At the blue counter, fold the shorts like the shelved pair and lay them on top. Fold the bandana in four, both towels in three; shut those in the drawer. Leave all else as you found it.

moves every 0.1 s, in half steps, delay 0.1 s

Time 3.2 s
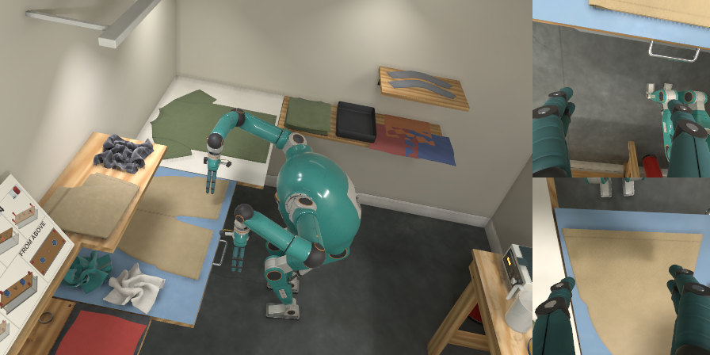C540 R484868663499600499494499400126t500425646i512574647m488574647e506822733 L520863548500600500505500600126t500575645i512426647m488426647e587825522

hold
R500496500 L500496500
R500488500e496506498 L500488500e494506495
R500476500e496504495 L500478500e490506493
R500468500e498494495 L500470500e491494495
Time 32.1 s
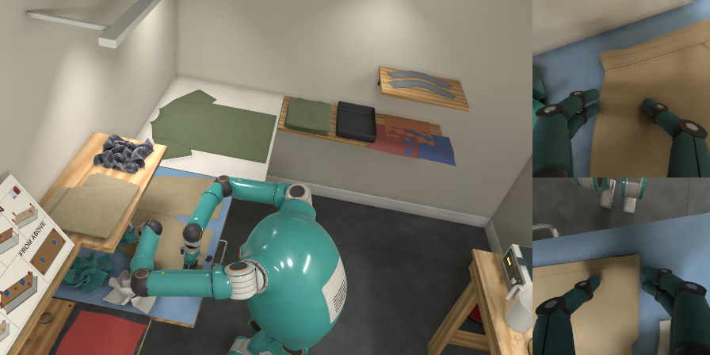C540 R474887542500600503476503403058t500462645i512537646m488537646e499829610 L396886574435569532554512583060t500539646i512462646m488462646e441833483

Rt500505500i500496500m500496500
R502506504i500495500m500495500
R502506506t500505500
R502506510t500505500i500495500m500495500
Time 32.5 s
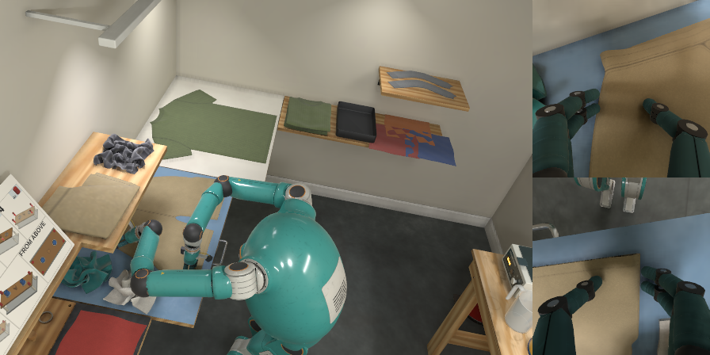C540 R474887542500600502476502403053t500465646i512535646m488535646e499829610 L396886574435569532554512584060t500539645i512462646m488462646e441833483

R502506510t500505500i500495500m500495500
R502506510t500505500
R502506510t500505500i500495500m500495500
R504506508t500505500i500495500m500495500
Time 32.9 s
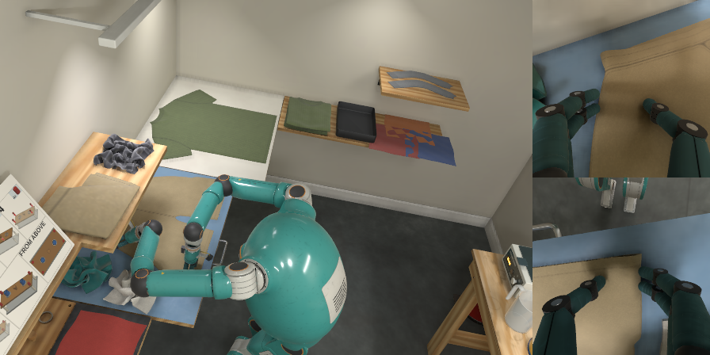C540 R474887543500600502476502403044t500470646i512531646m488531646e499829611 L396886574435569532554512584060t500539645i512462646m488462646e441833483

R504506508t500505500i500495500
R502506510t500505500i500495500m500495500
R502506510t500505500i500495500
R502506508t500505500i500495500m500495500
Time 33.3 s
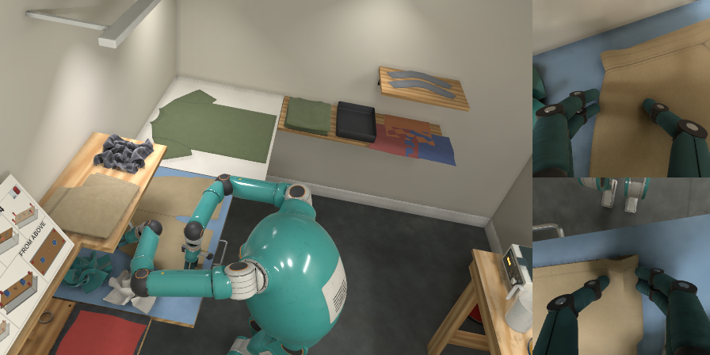C540 R475887545500600503476503403033t500476646i512526646m488527646e500829613 L396886574435569532554512584060t500539645i512462646m488462646e441833483

R502506508t500505500i500495500m500496500
R502506508t500505500i500495500m500496500
R502506508t500505500i500495500m500496500
R502506508t500505500i500495500m500496500
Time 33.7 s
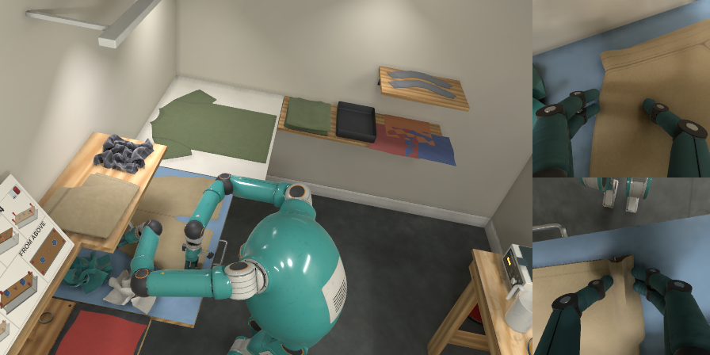C540 R475887546500600503476503403024t500481645i512521646m488523646e500829614 L396886574435569532554512584060t500539645i512462646m488462646e441833483

R502506506t500505500i500495500m500496500
R502506506t500504500i500495500m500496500
R502506508t500504500i500495500m500496500
R502506508t500504500i500495500m500496500
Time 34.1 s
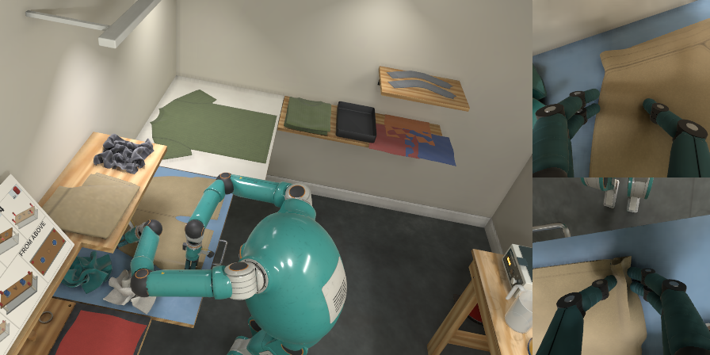C540 R476887547501600503476503403014t500486645i512515646m488519646e501829615 L396886574435569532554512584060t500539645i512462646m488462646e441833483

R502506506t500504500i500495500m500496500 Lt500499500
Rt500504500i500495500m500496500
Ri500495500m500496500
Rt500499500i500495500m500496500
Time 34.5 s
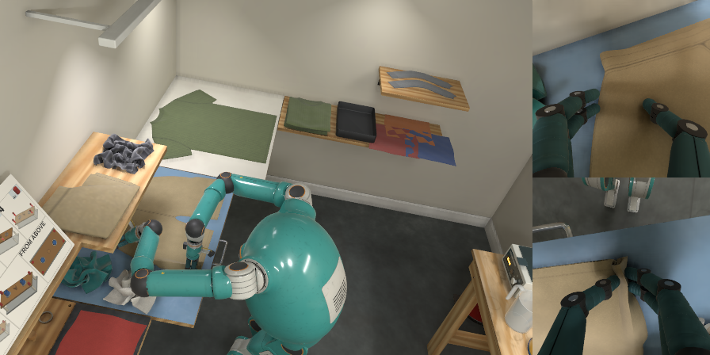C540 R476887548501600503476503403006t500490645i512511647m488515646e501829616 L396886574435569532554512584060t500539645i512462646m488462646e441833483

Ri500494499m500495500
Ri500494499m500495500
Rt500499501i500494500m500495500 Lt500501500
Rt500499501m500495500
Ri500494500m500495500
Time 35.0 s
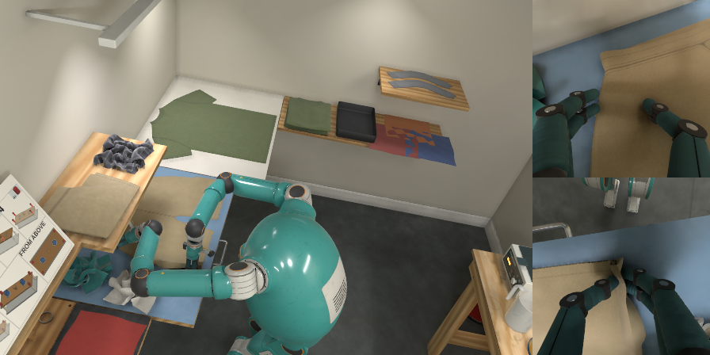C540 R476887548500600503476503403002t500489645i512506647m488510647e501829616 L396886574435569532554512584060t500539645i512462646m488462646e441833483

Rm500494500
Ri500495499m500494499
Rm500493499 L500502500500500500500
Rt500506498i500493497m500494498 L498504500504500498500t500499500
Rt500515493i500486493m500488494 L498506500506500496500
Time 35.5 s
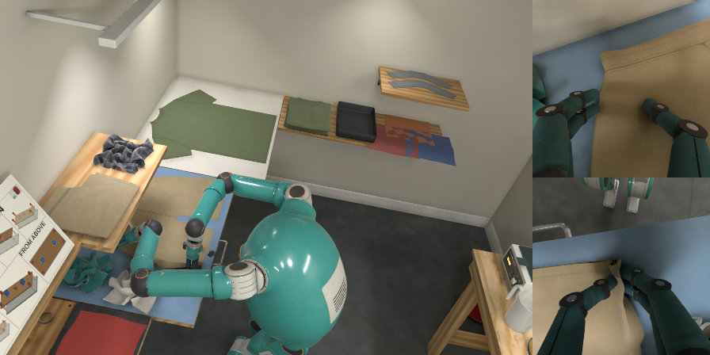C540 R476886548500600503476503403001t500487646i512504648m488506648e501829616 L396886574435569532554512584060t500539645i512462646m488462646e441833483

Rt500523488i500480489m500482490
Rt500524487i500479488m500481489
L500506502
Ri500479489m500482490
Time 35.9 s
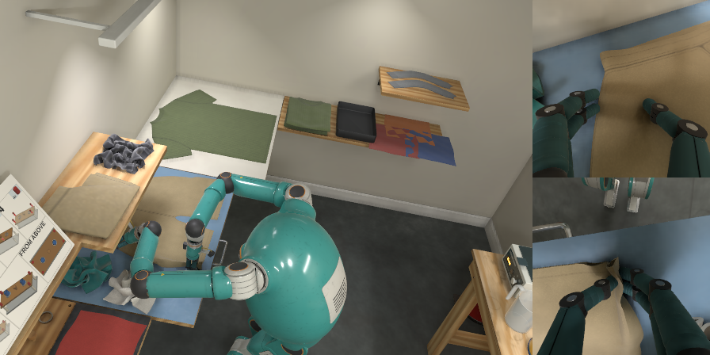C540 R476887548500600503476503403000t500488645i512503647m488505647e501829616 L395887574436569534554509584060t500539645i512462646m488462646e441833482

hold
Lm500500501
Lt500501500
hold
Lt500495500i500505500m500505500
L502506504
L502504506502502496500i500505500
L504504508502502496500t500495500i500505500
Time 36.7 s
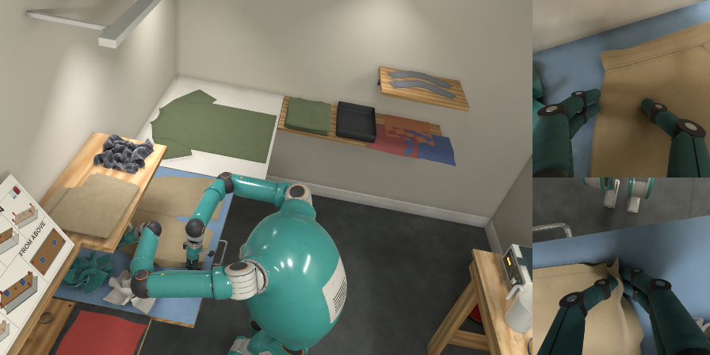C540 R476887548500600503476503403000t500488645i512503647m488505647e501829616 L395887574435569533553510584055t500536645i512465646m488462647e441834482

L504506508500500498500t500495500i500505500
L506506508498500500500t500495500i500505500
L506506508t500495500i500505500m500501500
L506506508500500500500t500495500i500505500
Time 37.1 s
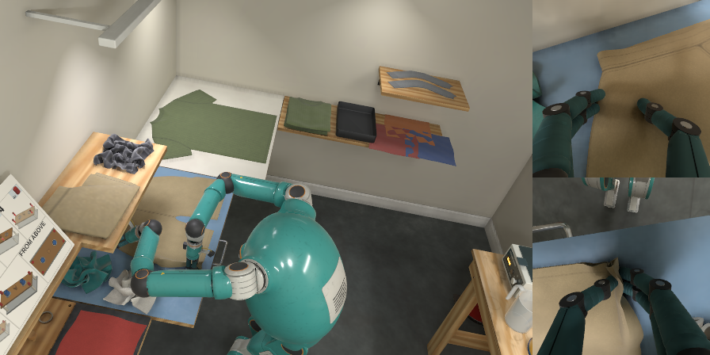C540 R476887548500600503476503403000t500488645i512503647m488505647e501829616 L396887576436569533554510584046t500530646i512471647m488462647e441833484

L504504508500500500500t500495500i500505500m500501500
L504504508498500500500t500495500i500505500m500501500
L504506508t500495500i500505500m500501500
L504504506498500502500t500495500i500505500
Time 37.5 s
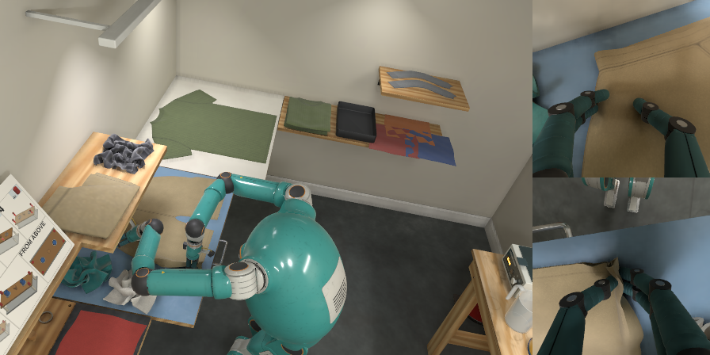C540 R476887548500600503476503403000t500488645i512503647m488505647e501829616 L397887577435569532554511584040t500525645i512476646m488459647e441834485

L504504506t500495500i500505500m500501500
L504506506496502502500t500495500i500505500m500499500
L504506506496500502500t500495500i500505500
L504506504496500502500t500496500i500505500
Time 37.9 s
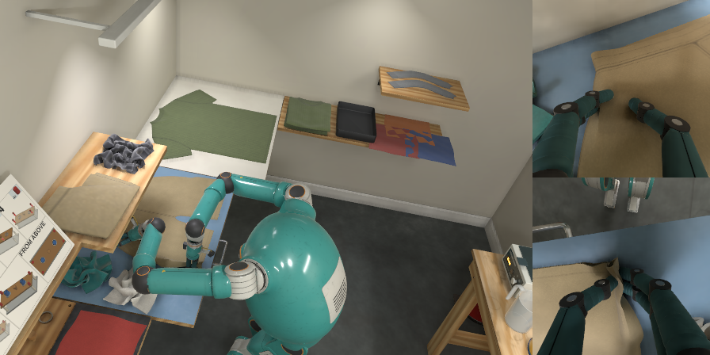C540 R476887548500600503476503403000t500488645i512503647m488505647e501829616 L398887578435569531554513583031t500518645i512482647m488459647e441834487

L502506504494500504500t500496500i500505500
L502506504492500504500t500496500i500505500
L502506504492500504500t500496500i500505500
L502506504t500496500i500505500
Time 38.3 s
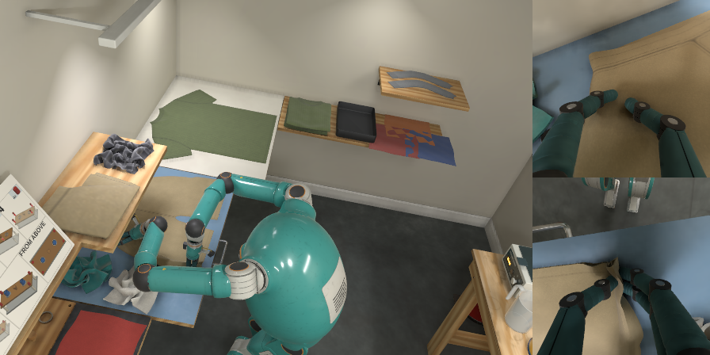C540 R476887548500600503476503403000t500488645i512503647m488505647e501829616 L399887579433569529553517583023t500513645i512488647m488458647e442834490

L502506504t500496500i500505500
L502504502t500496501i500505500
L502504502t500497501i500505500
Lt500496500i500505500
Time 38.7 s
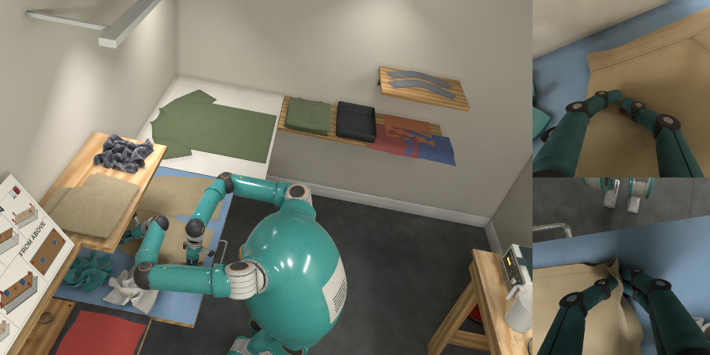C540 R476887548500600503476503403000t500488645i512503647m488505647e501829616 L399887580432568528553519582016t500508645i512493647m488458647e442834491

L498506500t500495500i500505500
Lt500495500
Lt500496498i500505498m500504500
Lt500487493i500513494m500513499
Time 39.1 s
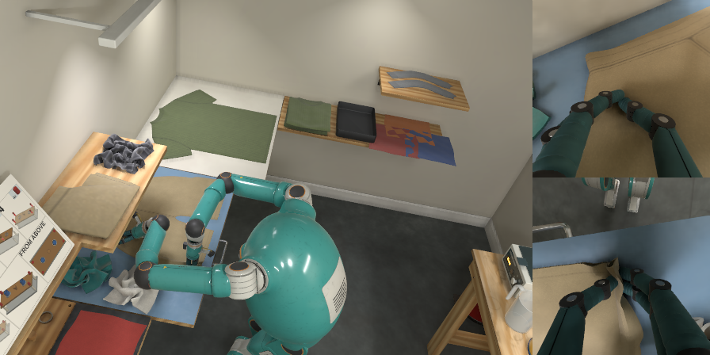C540 R476887548500600503476503403000t500488645i512503647m488505647e501829616 L400887581432568528554519582011t500505646i512496648m488458647e442834492

L498506498t500479487i500520489m500520497
Lt500479487i500521489m500518497
L500506500t500481488m500515497
L500506502500500500500t500484490
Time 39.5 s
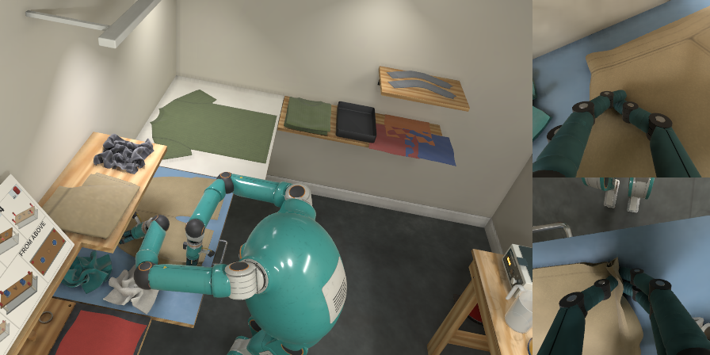C540 R476887548500600503476503403000t500488645i512503647m488505647e501829616 L399887580432568527553520582000t500497642i512499647m488471645e442834492

Lt500484491m500508499
hold
Lm500507499
Lt500485490m500507499
L502502502t500492493i500513492
L502498502t500508500i500498497m500506501
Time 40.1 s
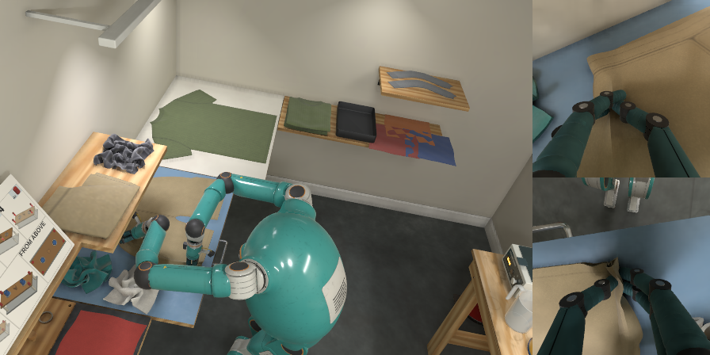C540 R476887548500600503476503403000t500488645i512503647m488505647e501829616 L399887580432568527553521582000t500494642i512499647m488476644e442834492

L500494502t500517502i500489499m500505502
L500490502t500522504i500488500m500504502
L498486502i500485502m500503502
L498486502m500502501
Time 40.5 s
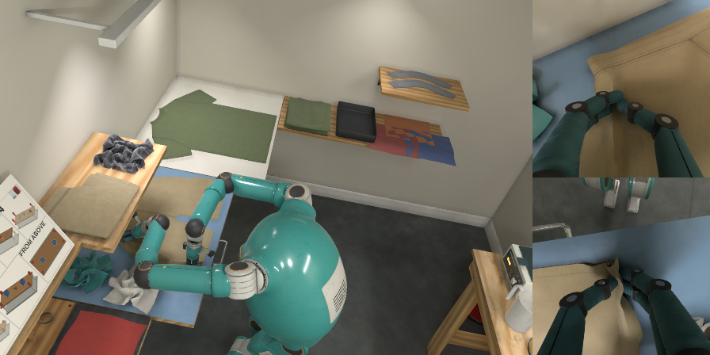C540 R476887548501600503476503403000t500488645i512503647m488505647e501829616 L400886580432568527553520582004t500508643i512492645m488481646e442833492

Lm500501500
L500496500t500502500
hold
hold
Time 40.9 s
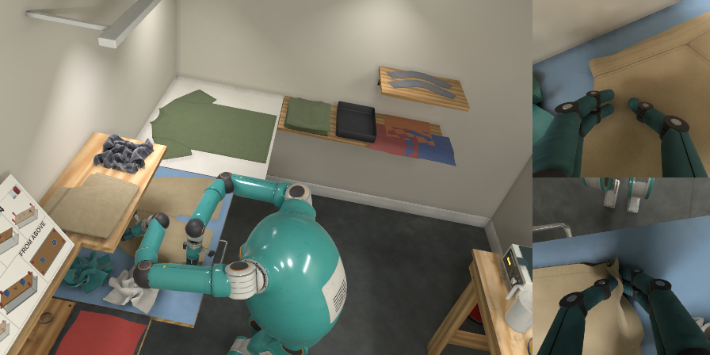C540 R476887548501600503476503403000t500488645i512503647m488505647e501829616 L399884580432568527553520582019t500518645i512482647m488483647e442832491

Lm500499500
Lt500506502i500494502m500494502
Lt500522506i500478505m500478505
L500502500t500539504i500459503m500459503
Lt500544499i500455498m500455498
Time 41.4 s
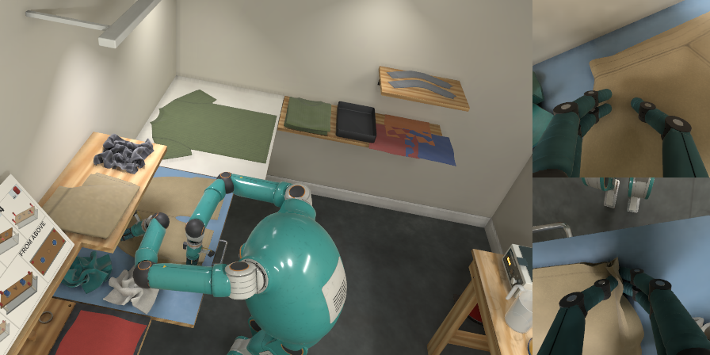C540 R476887548501600503476503403000t500488645i512503647m488505647e501829616 L399884580432568527553520582034t500526648i512475649m488475649e442832491

Lt500533496m500468496
Lt500519496i500480496m500480496
Lt500515495
Lt500512495i500495499
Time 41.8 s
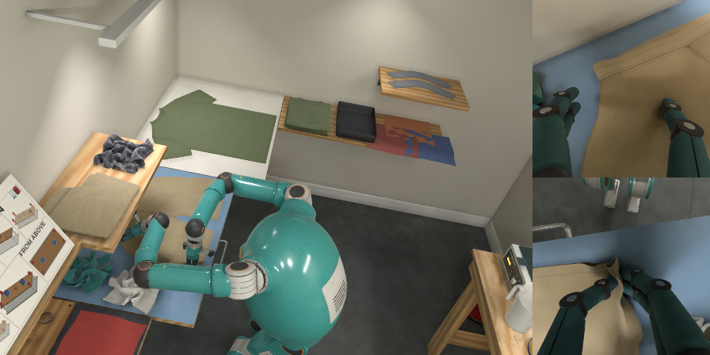C540 R476887548500600503476503403000t500488645i512503647m488505647e501829616 L399884580432568527553520582121t500569648i512431648m488431648e442832491

Lt500509495m500499499
hold
hold
Lt500501499
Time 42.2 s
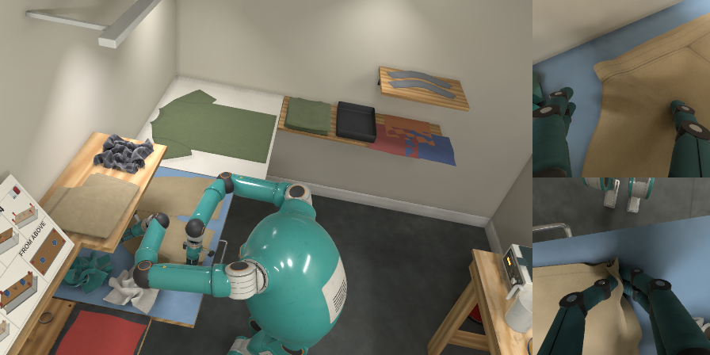C540 R476887548501600503476503403000t500488645i512503647m488505647e501829616 L399884580432568527553520582126t500579643i512426647m488427647e442832491

L500500500500500498500
L500492500500498490500t500499501
L500484500501496482500t500498501
L502482500499494478500t500497502
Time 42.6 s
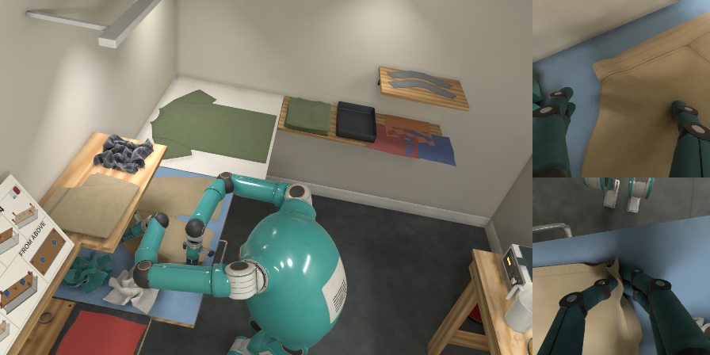C540 R476887548501600503476503403000t500488645i512503647m488505647e501829616 L400884580434570527553518583126t500579643i512426647m488426646e441832491

L502486500499496480500t500497502
L502490502501498488500
hold
hold
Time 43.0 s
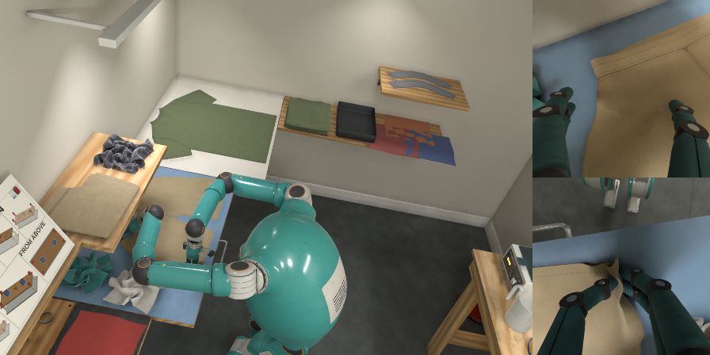C540 R476887548501600503476503403000t500488645i512503647m488505647e501829616 L400881580443578525553511584126t500576645i512426647m488426646e441829492

Lt500499500
hold
Lt500495500i500505499m500506500
L500500498498500498500t500488500i500512499m500513500
L500500496498498494500t500488500m500512500
L500500496498498492500t500490500i500511500m500511500
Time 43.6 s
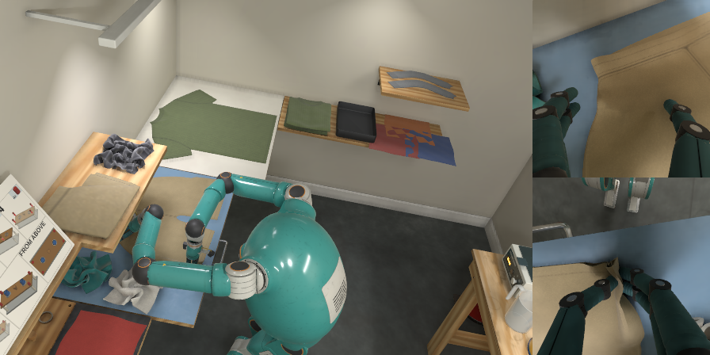C540 R476887548501600503476503403000t500488645i512503647m488505647e501829616 L401881580445580524552510585110t500565646i512437647m488438647e441828492

L502500496498498494500t500493500i500512500m500511500
L502500498498500494500t500495500i500513500m500512500
L502500498498500494500t500495500i500512500m500512500
L502500496498498494500t500494500i500512500m500512500
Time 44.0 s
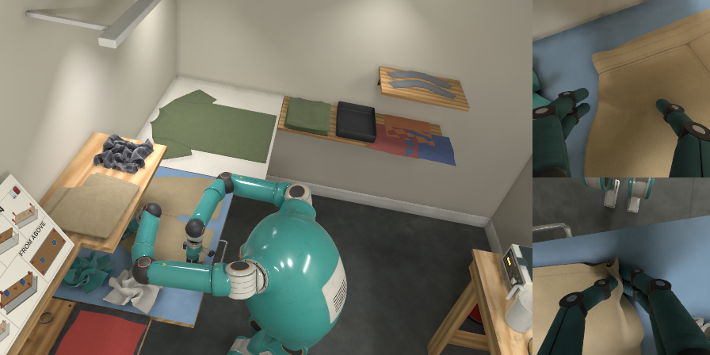C540 R476887548501600503476503403000t500488645i512503647m488505647e501829616 L401881579449583523552508585089t500557646i512451646m488451647e441828492

L502500496498498492500t500492500i500512500m500512500
L502500496496498492500t500491500i500512500m500512500
L502500498496500494500t500491500i500505500m500505500
L502500498498500494500t500491500i500505500m500505500
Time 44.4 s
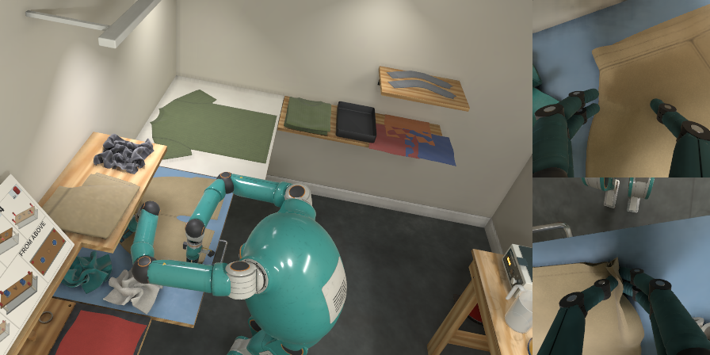C540 R476887548501600503476503403000t500488645i512503647m488505647e501829616 L402881578453586521552507585068t500548646i512463647m488463647e441827493

L500500496498498494500t500491500i500504500
L500500496498498494500t500490500
L502500498498500494500t500497499i500504499m500504499
L502500498498500492500t500490498i500510498m500510498
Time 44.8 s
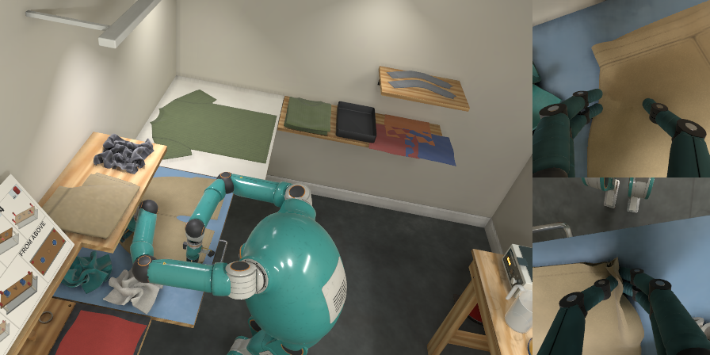C540 R476887548501600503476503403000t500488645i512503647m488505647e501829616 L402881578457588520551506586054t500537646i512467647m488466647e441827493

L502502496496500492500t500497500i500502500m500502500
L504502496496500494500t500490499i500505500m500505500
L504502498496500494500t500501501i500495501m500495501
L502504496496500494500
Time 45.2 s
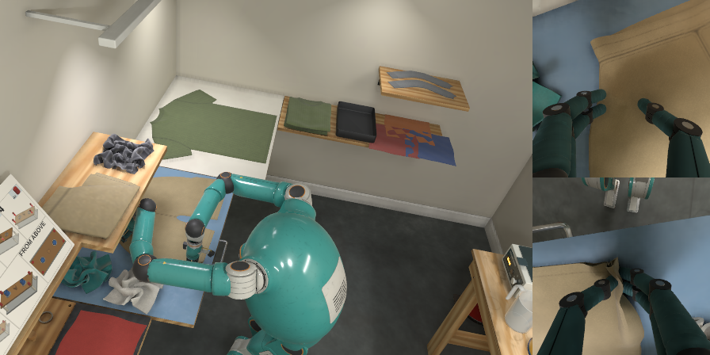C540 R476887548501600503476503403000t500488645i512503647m488505647e501829616 L403881577461590518552505586041t500530645i512472646m488472646e441827494

L502504496496502494500
L504504496498502494500t500502500
L504504498498500494500
L502504496496500494500
